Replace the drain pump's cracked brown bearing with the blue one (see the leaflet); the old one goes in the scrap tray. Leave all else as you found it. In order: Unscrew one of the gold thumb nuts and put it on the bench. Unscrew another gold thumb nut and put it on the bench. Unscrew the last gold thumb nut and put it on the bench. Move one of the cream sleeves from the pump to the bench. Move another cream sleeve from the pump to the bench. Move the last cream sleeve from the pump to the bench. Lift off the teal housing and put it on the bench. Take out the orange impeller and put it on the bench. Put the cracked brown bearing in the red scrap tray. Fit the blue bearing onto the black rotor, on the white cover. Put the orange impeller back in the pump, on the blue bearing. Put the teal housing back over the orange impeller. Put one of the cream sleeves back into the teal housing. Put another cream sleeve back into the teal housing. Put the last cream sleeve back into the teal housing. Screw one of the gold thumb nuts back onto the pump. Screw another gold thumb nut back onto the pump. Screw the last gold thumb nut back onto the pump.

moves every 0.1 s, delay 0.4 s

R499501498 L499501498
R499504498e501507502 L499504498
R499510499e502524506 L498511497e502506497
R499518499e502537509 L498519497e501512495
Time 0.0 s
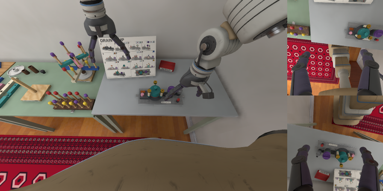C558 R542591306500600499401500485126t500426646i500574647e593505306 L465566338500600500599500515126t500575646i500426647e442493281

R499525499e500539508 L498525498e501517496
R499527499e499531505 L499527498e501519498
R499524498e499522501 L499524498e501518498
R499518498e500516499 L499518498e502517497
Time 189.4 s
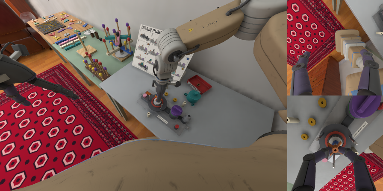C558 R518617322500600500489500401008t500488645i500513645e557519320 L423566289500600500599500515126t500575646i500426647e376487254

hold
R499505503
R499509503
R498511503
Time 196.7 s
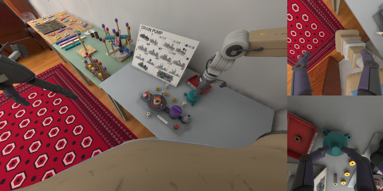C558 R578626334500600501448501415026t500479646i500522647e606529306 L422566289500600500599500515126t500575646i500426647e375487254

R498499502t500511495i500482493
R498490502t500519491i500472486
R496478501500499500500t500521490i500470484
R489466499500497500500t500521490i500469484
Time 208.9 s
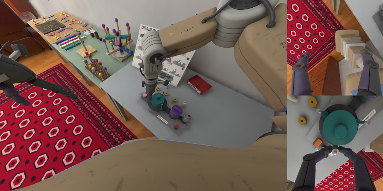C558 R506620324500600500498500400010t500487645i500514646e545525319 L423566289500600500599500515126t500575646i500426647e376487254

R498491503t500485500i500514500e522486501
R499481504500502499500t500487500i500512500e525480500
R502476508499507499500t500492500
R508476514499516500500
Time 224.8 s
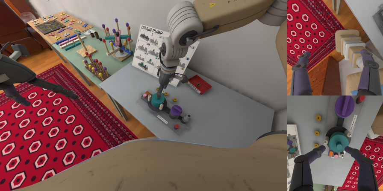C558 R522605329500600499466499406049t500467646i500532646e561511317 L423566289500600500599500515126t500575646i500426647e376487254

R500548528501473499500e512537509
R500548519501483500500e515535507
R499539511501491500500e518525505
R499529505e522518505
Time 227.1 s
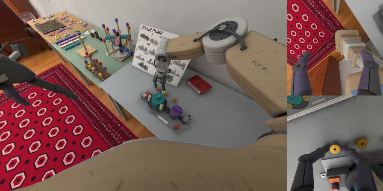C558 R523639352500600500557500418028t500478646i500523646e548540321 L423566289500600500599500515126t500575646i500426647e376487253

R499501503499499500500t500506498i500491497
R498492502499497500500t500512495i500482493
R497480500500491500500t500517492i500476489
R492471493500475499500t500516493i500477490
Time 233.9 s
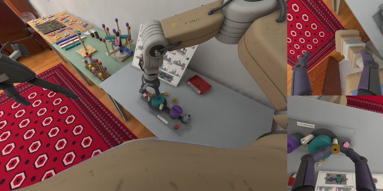C558 R506614324500600500429500571018t500483646i500518646e547524320 L423566290500600500599500515126t500575646i500426647e376487254

R498503504500498499500t500512496i500482493
R498503504500493499500t500504499i500494498
R498502504500474500500t500499500i500501500
R498501504500454500500t500497500i500503500
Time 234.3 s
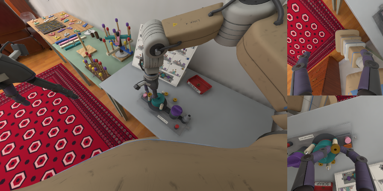C558 R506614324500600500446500584018t500483645i500518646e548524320 L423566290500600500599500515126t500575646i500426647e376487254

R497501504500444499500t500496500i500505500e520485500
R497501503500443499500
R498501502500443499500t500498499i500502500
R498501502500442499500t500498500i500501500
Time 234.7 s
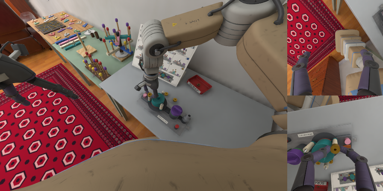C558 R506614325500600500425500566021t500481646i500519646e548523320 L423566289500600500599500515126t500575646i500426647e376487254

R498501503500442499500i500501500
R498502504499442499500e519485499
R498502503499443499500t500499500e518485499
R498501503500444499500
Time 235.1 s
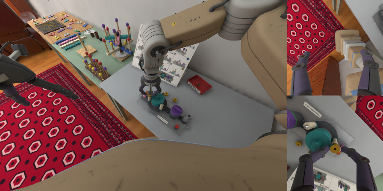C558 R506614324500600501401500488029t500477646i500523646e546518318 L423566289500600500599500515126t500575646i500426647e376487254

R499501503500442499500
R498502503500442499500e518484498
R498502503500443500500
R498502503500444499500
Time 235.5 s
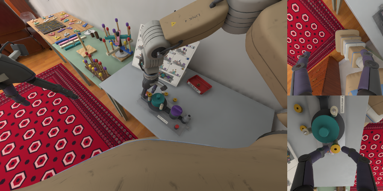C558 R506614324500600500445500417031t500476646i500524646e544514316 L423566289500600500599500515126t500575646i500426647e376487254

R499501504500442499500e520490501
R499502504500443499500e524495504
R499502504500443499500e523496504
R498502503500443499500e523495504
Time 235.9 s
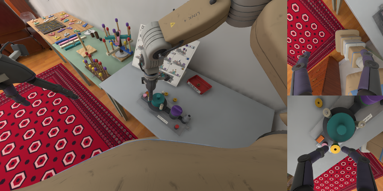C558 R506613324500600500527500404031t500475646i500524646e541510314 L423566289500600500599500515126t500575646i500426647e376487254

R498501503500443499500
R498502503500442499500e523493503
R498502503500443499500e523496504
R498502504500443499500e525497505
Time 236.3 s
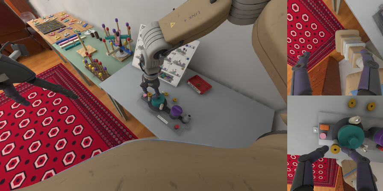C558 R506613324500600501590500457031t500475646i500524646e542510314 L423566289500600500599500515126t500575646i500426647e376487254

R499502504500442499500e522494503
R499502503499443499500e523495504
R498503503499442499500
R498504504500447500500
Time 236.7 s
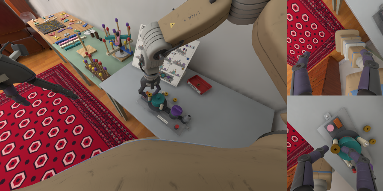C558 R506613324500600501591499541031t500475646i500524646e542511314 L423566289500600500599500515126t500575646i500426647e376487254

R499503503500466500500
R499502503
R498502503500498499500
hold
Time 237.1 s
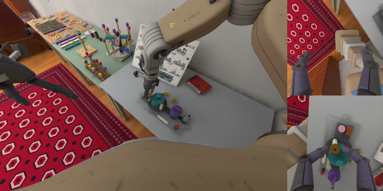C558 R506614324500600500530500596031t500475646i500524646e541510314 L423566289500600500599500515126t500575646i500426647e376487254

hold
R499500503500502500500t500505500i500496500
R499499503500503500500
R498500503500503500500t500505500i500496500
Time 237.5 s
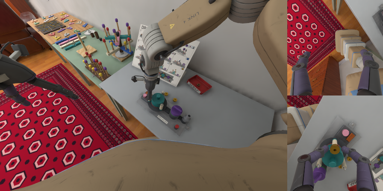C558 R506614324500600500509500600031t500475646i500524646e540509313 L423566289500600500599500515126t500575646i500426647e376487254

R498501503499503500500t500504500i500496500
R498502504499505500500t500501500i500499500
R498502504500510499500t500507498i500490497
R498502503500528499500t500513495i500482493
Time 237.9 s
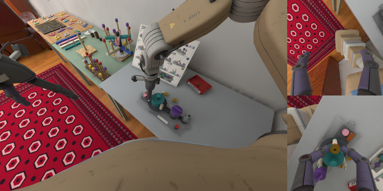C558 R506614324500600500512500599024t500480646i500521646e541509313 L423566289500600500599500515126t500575646i500426647e376487254

R498502503500546500500t500516493i500478490
R498502504500555500500
R499501504500557500500t500516493i500477490
R499501503500557499500
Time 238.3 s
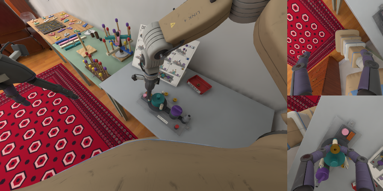C558 R506614324500600500525500597020t500481646i500519646e541510314 L423566289500600500599500515126t500575646i500426647e376487254

R498501503500557499500
R498501503500558499500
R498501503500556500500e527504506
R498501503500556500500
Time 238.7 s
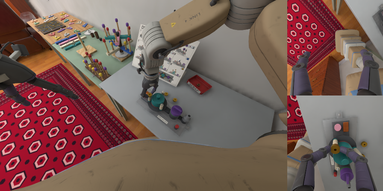C558 R506614324499600500587501549018t500483645i500518646e544515317 L423566289500600500599500515126t500575646i500426647e376487254

R498501503500556500500
R498502503500557500500
R498502503500558500500
R498501503499557500500e526505505
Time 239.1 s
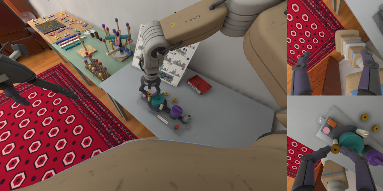C558 R506614324500600500594500466018t500483645i500518646e546518318 L423566289500600500599500515126t500575646i500426647e376487253

R498501503499556499500e523497503
R498502503500556499500
R498502503500557500500e524497503
R498501503500557500500
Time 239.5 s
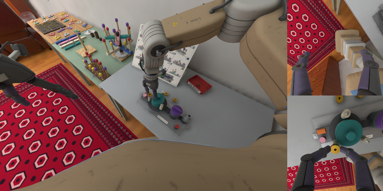C558 R506614324499600500536501407018t500483645i500518646e547522319 L423566289500600500599500515126t500575646i500426647e376487253

R498501503500557500500e524498503
R497502503500558500500e524496503
R497501503500556500500
R498501503499557500500e524497503
